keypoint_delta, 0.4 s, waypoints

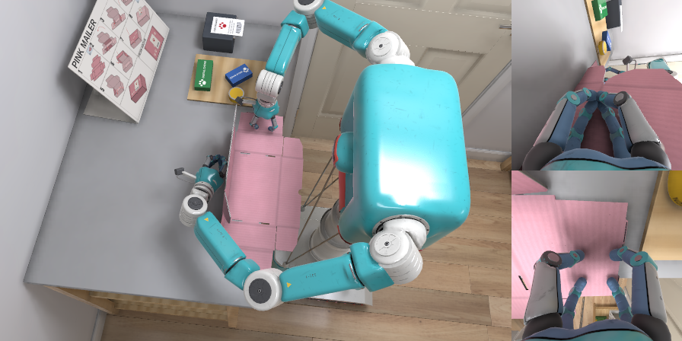R 90 1250 756, -1 100 0, 77 0 63, 50, tips 0 -32 123, 33 0 123, 0 31 123, -32 0 123. L -54 1175 570, 29 34 90, -47 -77 44, 0, tips 0 7 123, 8 0 123, 0 -7 120, -9 0 123. Base. Camera 2115, 4 91 41, 100 -5 0

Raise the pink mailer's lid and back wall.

R503513502494501494507500506t500500500i502500502m500508503r493500502 L472530470498479505494473511t500498498i496500498m500501500r504500498 B500500500
